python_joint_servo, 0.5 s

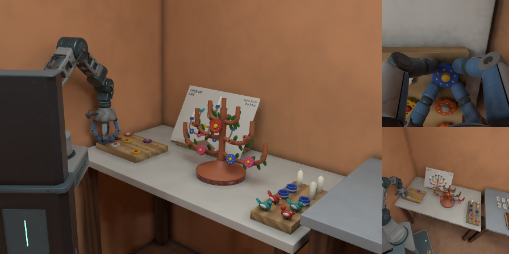R joints -27 49 46 92 0 42 -26, 611 -84 50, 0 0 -100, 100 7 0, 34, tips 0 -27 157, 28 0 157, 0 27 157, -26 0 157. Torso joints 574. Base. Camera -1284 -445 712, 95 -2 -30, -2 -100 2
arm.servo_j([-0.473, 0.851, 0.808, 1.602, 0.000, 0.729, -0.446])
arm.gripper.move(0.034)
arm.move_thumb(0.000, -0.027, 0.157)
arm.move_index(0.028, 0.000, 0.157)
arm.move_middle(0.000, 0.027, 0.157)
arm.move_ring(-0.026, 0.000, 0.157)
torso.move(0.574)
base.move(0.000, 0.000, 0.000)

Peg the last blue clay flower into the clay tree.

arm.servo_j([-0.476, 0.894, 0.663, 1.675, 0.007, 0.774, -0.492])
arm.gripper.move(0.020)
arm.move_thumb(0.000, -0.015, 0.152)
arm.move_index(0.010, 0.000, 0.148)
arm.move_middle(0.000, 0.008, 0.149)
arm.move_ring(-0.008, 0.000, 0.149)
